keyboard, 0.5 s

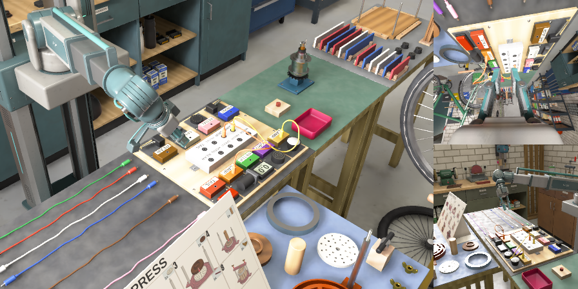R -62 775 969, 37 83 42, -69 -5 72, 20. Camera 960, 3 63 77, 100 -5 0

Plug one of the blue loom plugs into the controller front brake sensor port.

> a77 f98 s17 i13 q3 l16
